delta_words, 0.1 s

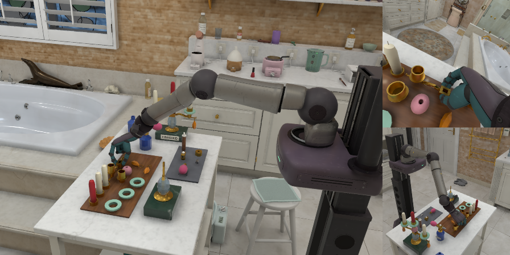R -265 749 1185, -5 97 -25, -98 0 20, 17, tips 15 32 124, 24 63 125, 7 64 125, -10 40 63, -21 39 57. Base. Camera 1602, 2 44 90, 100 -4 0

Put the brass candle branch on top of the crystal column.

R right 6 up 35 near 1 close 15t502519494i499489497m499490496r500500497l501500498 B500500500
